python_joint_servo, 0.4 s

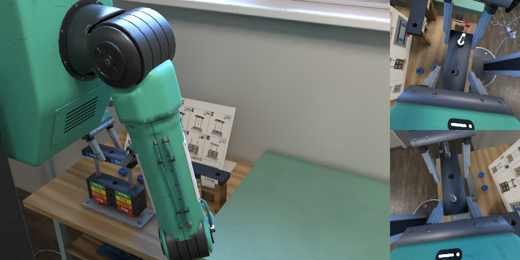R joints 3 12 -36 110 41 -78 131, 396 39 235, 2 64 -77, 100 -2 1, 56. L joints 6 34 -36 116 54 -79 -48, 398 122 233, -2 -48 -88, -100 2 1, 70. Torso joints 914. Base. Camera -443 -647 920, 77 42 -48, 48 -88 -1
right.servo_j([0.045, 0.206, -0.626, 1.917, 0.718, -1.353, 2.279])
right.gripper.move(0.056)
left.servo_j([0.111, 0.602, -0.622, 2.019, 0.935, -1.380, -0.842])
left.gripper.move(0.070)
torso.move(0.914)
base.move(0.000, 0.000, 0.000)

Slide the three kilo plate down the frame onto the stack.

right.servo_j([0.045, 0.207, -0.624, 1.923, 0.727, -1.354, 2.277])
right.gripper.move(0.046)
left.servo_j([0.008, 0.725, -0.481, 1.981, 1.166, -1.257, -1.048])
